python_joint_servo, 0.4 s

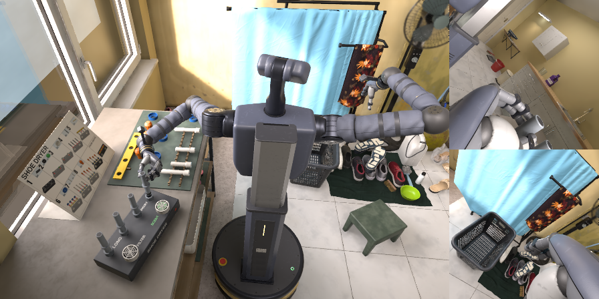R joints 36 117 -32 119 103 -50 16, 411 -460 262, 0 0 -100, 100 0 0, 96, tips 15 -12 123, 21 106 124, 4 106 125, -13 107 122, -28 104 102. L joints 68 23 117 116 22 62 8, -107 493 199, -98 19 0, 19 98 0, 16, tips 16 -32 124, 24 -63 125, 7 -63 125, -10 -43 56, -22 -42 51. Torso joints 649. Base. Camera -861 75 1113, 71 9 -70, 11 -99 -1
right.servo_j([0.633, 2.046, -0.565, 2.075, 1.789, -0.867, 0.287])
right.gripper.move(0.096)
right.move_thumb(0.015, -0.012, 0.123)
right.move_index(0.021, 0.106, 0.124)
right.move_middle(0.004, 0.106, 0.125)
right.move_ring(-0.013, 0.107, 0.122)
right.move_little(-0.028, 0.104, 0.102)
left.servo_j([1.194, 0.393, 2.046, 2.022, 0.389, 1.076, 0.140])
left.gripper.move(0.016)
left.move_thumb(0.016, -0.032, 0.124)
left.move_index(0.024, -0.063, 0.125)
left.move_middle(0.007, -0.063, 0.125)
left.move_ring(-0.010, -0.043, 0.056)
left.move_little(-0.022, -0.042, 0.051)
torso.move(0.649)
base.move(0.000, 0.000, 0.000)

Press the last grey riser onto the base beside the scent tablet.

left.servo_j([1.184, 0.395, 2.061, 2.006, 0.396, 1.081, 0.150])
left.gripper.move(0.001)
left.move_thumb(0.018, -0.053, 0.116)
left.move_index(0.022, -0.051, 0.121)
left.move_middle(0.005, -0.051, 0.120)
left.move_ring(-0.011, -0.043, 0.055)
left.move_little(-0.021, -0.041, 0.052)
